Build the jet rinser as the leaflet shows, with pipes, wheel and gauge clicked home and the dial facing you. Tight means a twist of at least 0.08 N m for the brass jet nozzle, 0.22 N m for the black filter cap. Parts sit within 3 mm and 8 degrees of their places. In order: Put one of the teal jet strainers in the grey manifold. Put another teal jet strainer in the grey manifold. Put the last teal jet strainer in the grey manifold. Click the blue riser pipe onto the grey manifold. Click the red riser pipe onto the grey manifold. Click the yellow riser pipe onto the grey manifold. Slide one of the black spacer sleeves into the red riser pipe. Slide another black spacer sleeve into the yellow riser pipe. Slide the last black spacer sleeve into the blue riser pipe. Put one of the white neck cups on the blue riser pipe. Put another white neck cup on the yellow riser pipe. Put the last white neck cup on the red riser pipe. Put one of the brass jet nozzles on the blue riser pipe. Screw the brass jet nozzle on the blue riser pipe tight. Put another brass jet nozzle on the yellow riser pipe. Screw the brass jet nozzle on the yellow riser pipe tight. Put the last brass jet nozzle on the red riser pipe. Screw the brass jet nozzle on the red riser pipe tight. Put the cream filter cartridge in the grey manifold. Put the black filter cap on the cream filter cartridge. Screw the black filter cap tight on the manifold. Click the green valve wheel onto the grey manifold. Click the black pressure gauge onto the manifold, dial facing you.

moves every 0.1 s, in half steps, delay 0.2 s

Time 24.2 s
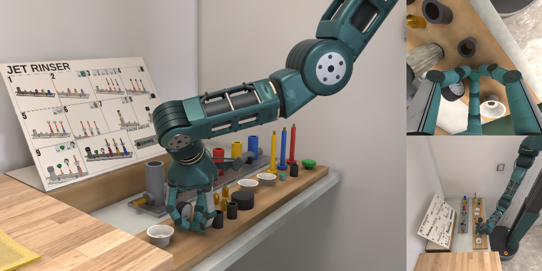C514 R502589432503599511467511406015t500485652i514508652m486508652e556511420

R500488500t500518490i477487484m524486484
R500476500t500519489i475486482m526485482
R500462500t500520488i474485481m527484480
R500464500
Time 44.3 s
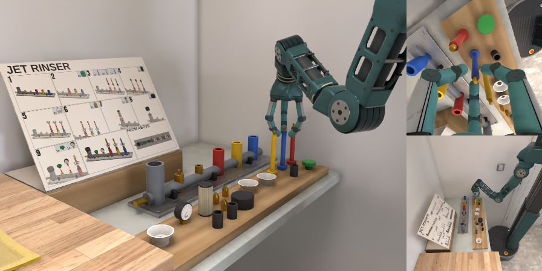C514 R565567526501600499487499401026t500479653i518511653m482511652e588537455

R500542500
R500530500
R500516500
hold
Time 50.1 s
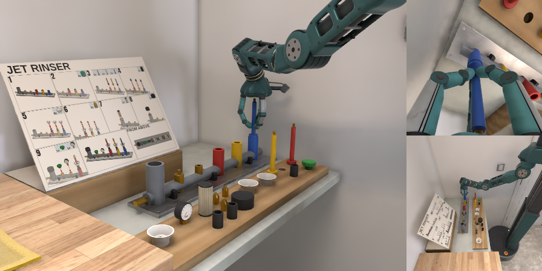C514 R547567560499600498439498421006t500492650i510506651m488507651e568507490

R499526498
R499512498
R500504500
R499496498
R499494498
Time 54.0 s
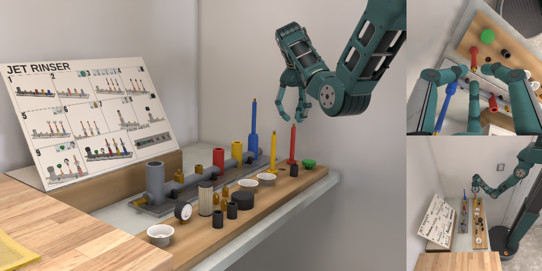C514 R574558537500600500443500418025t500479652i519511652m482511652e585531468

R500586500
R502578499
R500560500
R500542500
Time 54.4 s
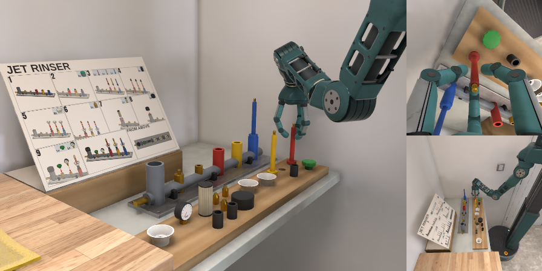C514 R574574537500600499443500418025t500479652i519511652m482511652e587533464

R500530500
R500516500
hold
hold
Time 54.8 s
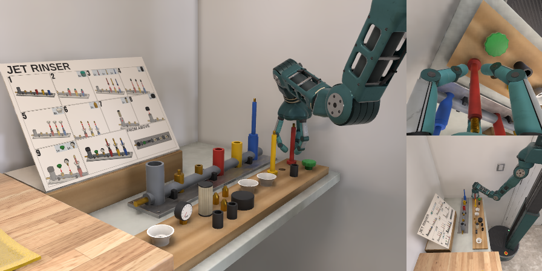C514 R574582537500600499443500418025t500479652i519511652m482511652e587534462

hold
Rt500504500i496498500m503498500
hold
Ri496498500m503498500
Rt500504500i496498500m504498500
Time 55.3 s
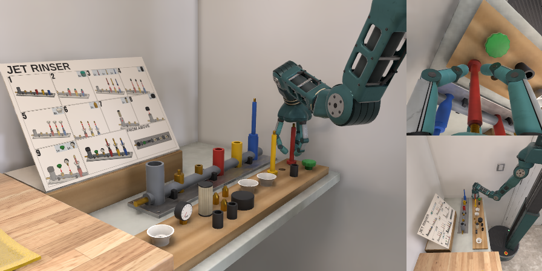C514 R574582537500600500443500418020t500482652i516509652m483510652e587534462

Ri496498500
Rt500504500i496498500m504498500
Rt500504500i496497500m504498500
Rt500502500i499500500m500500501
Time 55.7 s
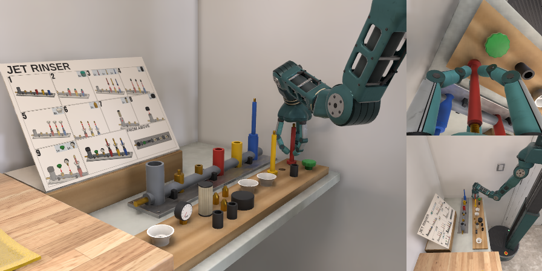C514 R574582537500600500443500418013t500486652i513507653m486508652e587534462

Rt500511493i483490489m516491490
Rt500524484i469482474m531482475
Rt500532476i461477460m539477461
hold
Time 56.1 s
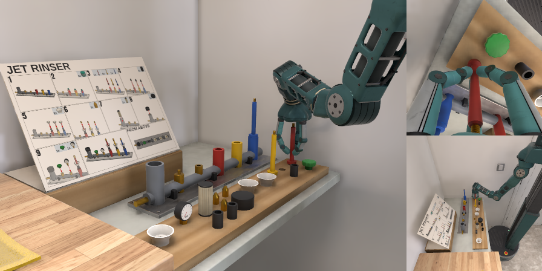C514 R574582537500600500443500418008t500488651i511506652m488507652e587534462

R500494500t500530478i462478463
R500486500
R500474500
R500464500
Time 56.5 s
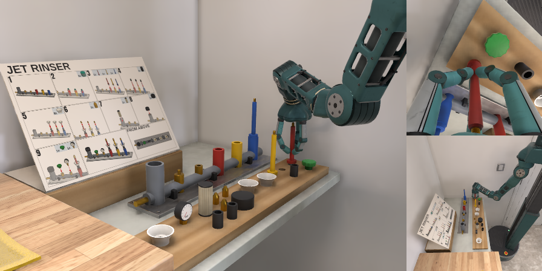C514 R574581537500600500443500418006t500489650i510506651m489506651e587534462

R500464500
hold
hold
hold
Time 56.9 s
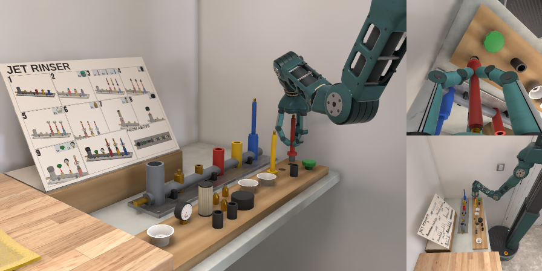C514 R574575537500600500443500418006t500489650i510506651m489506651e587534463

R500500500
R493490498
R476476494
R454462489
R431458483
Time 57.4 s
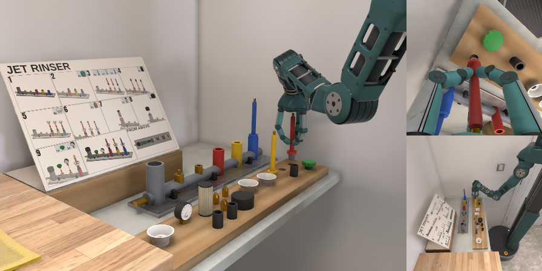C514 R573574537500600500443500418006t500489650i510506651m489507651e587533463

R415458477500498500500
R407462473498498501500
R406466475
R404470473
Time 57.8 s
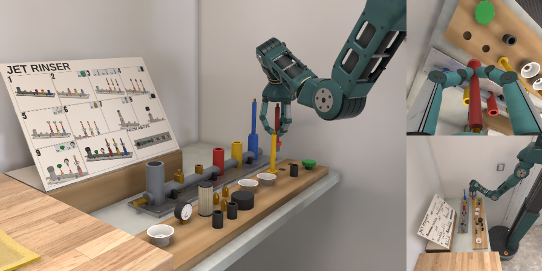C514 R556565533500600500444500417006t500489650i510506651m489506651e578531465

R404474473498500501500
R403476474
R403480474
R403484474500500503500
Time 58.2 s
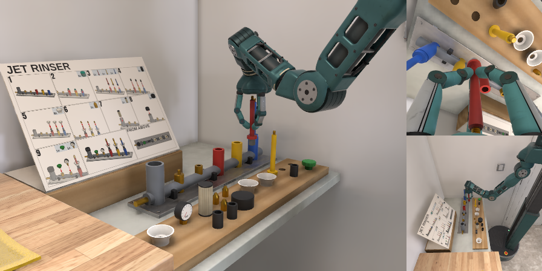C514 R537559527500600499444499417006t500489650i510506651m489506651e567526467

R415494477
R435506482
R460516489t500529479i462479464m538478462
R483518496
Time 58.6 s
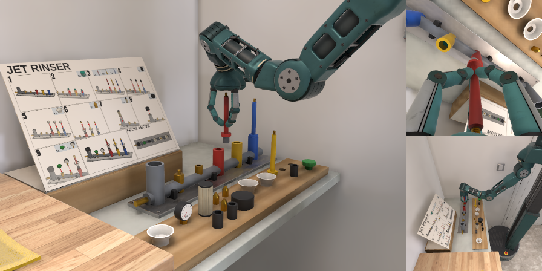C514 R520558522499600499444499417006t500489650i510506651m489506651e558520467

R497514500
hold
hold
hold
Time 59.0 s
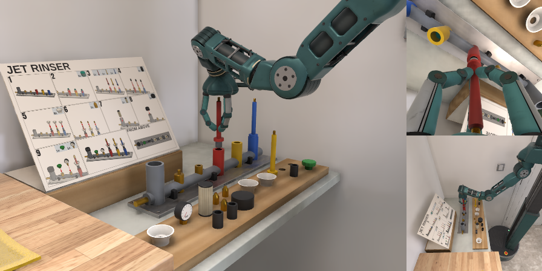C514 R517561522499600499444498417006t500489650i510506651m489506651e557520466

R500504500i462480464
R500508500
R500512500
R500514500
R500520500
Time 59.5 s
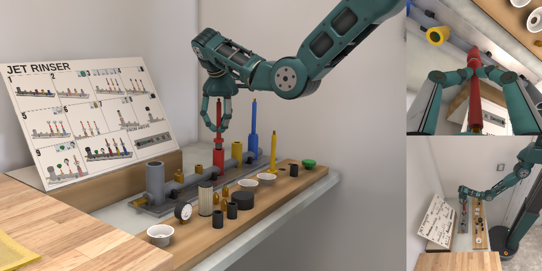C514 R517562522499600499444498417006t500489650i510506651m489506651e557520466

R500528500i462480464m538478461
R500530500i462480464
R500528500i462480464
R500526500i462480464m538478462
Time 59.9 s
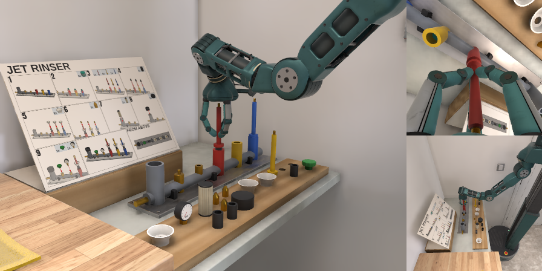C514 R517566522499600499444498417006t500489650i510506651m489506651e558521466

R502534499i462480464
R500536500t500529478i463478463m537478464
R500536500
R500536500
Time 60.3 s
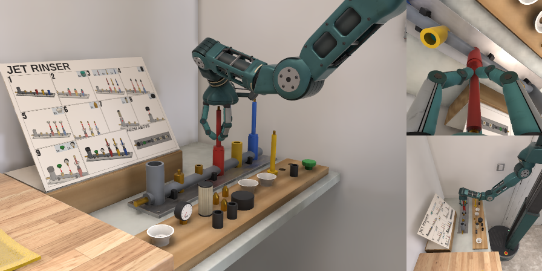C514 R517567522497600501444499417006t500490650i510506651m489506651e558521466

R500536500
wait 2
R500522500
R500510500
R500502500
R500494500
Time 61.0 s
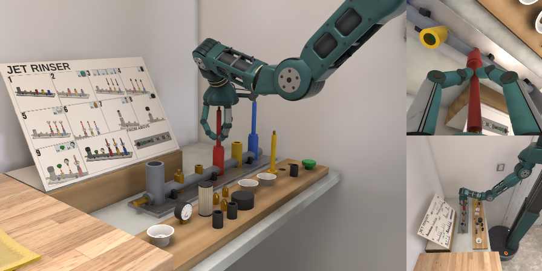C514 R517567522498600500444499417006t500489649i510506650m489506651e558521466

R500494500
R500494500
hold
hold
R500508500
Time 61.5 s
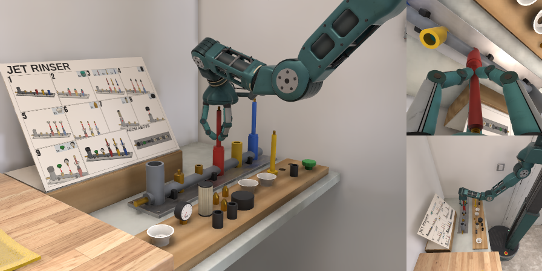C514 R517567522499600499444498417006t500489650i510506651m489506651e558521466

R500524500
R500538500
R500552500
R500554500
hold
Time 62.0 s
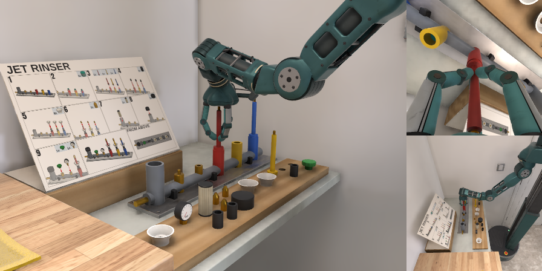C514 R517568522497600501444499417006t500490649i510506650m489506650e557520466

R500538500
R500526500t500529480i463479466m537479466
R500524500
hold
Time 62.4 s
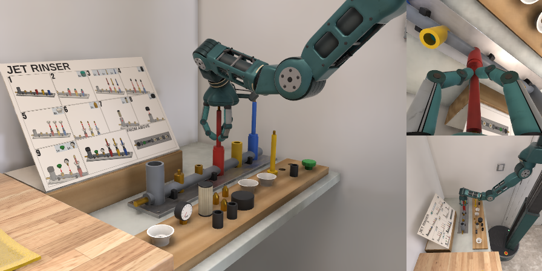C514 R517568522497600501444499417006t500490649i510506650m489506650e558521466

hold
R500514500
R500506500
R500500500
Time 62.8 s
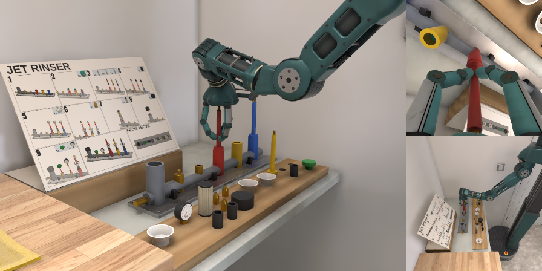C514 R517567522498600500444499417006t500489649i510506650m489506650e558521466

R500494500i463478464m537478465
hold
R500494500
hold
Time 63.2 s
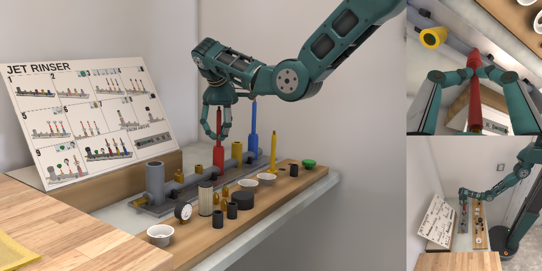C514 R517567522499600499444498417006t500489650i510506651m489506651e558521466

hold
Rt500516491i478487485m522487485
R500494500500498500500t500499500i499500500m501500500
Ri501500500m499500500
R500496500500498500500t500499499i501500499m499501499
R500498500500498500500t500499499i501500499m499500499
R502496499t500498499i501501499m499501499
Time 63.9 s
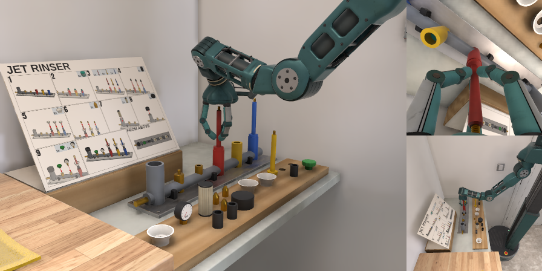C514 R517567522499600499445498417011t500487651i512507652m487508652e558521466

R502476499500502500500t500497500i502501499m498501500
R502450499500504500500t500498500
R500418500
R502402499t500498501i503502501m498501501
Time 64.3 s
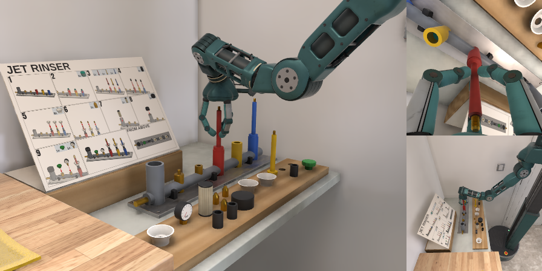C514 R517561522498600499444499417016t500484650i514508651m485509651e557520466

R502408499t500496502m497501501
R506428498499496498500t500496502i503502501
R516452497499484498500i502501501
R530472496499474498500t500498501
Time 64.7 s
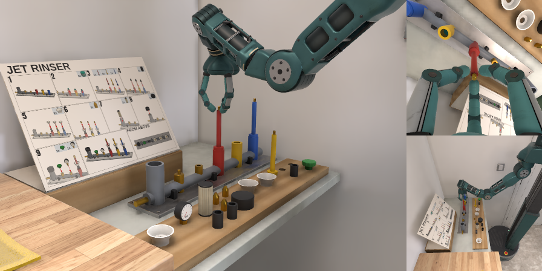C514 R517545522498600499444499417021t500481651i516509651m483510652e554516469

R542488491500468500500
R551496489500464500500
R559502487502462499500m499501500
R568508485500464497500i501500500
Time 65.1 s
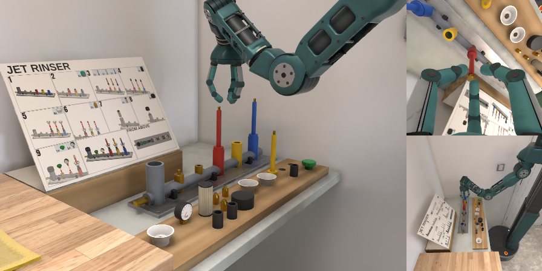C514 R525539520499600499463499407024t500479652i518510652m482510652e559520468

R581516482502472499500
R595526480500484500500
R600542479500502500500
R590554479500516497500
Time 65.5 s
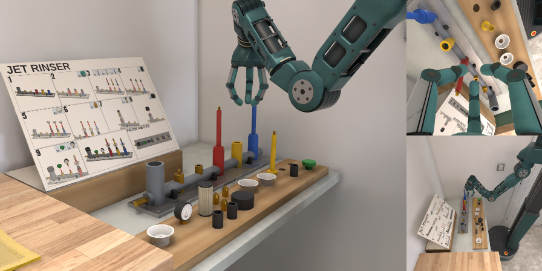C514 R539542517500600500482500402025t500479652i518511652m482511652e567527465

R561558485500518497500
R533550493500512497500
R512532498500506500500
hold
